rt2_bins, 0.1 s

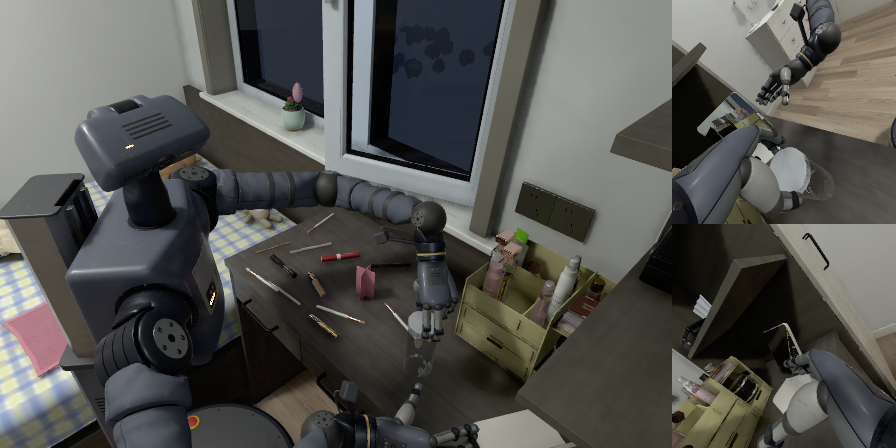R 539 -235 152, 80 58 -17, 59 -80 2, 96, tips 15 -12 123, 21 104 125, 4 106 125, -12 107 122, -28 102 103. L 556 -36 160, 0 0 -100, 0 100 0, 59, tips 15 -10 125, 25 -84 125, 5 -84 125, -9 -40 58, -21 -40 52. Base. Camera 302 -675 880, 8 81 -57, 99 -10 0

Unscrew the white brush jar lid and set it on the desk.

0 126 133 129 124 129 135 0 128 128 128 128 128 128 128 128 128 128 128 128 128 128 128 127 128 135 128 128 124 136 128 128 128 127 129 127 128 128 128 127 127 128 128 128 128 128 128 128
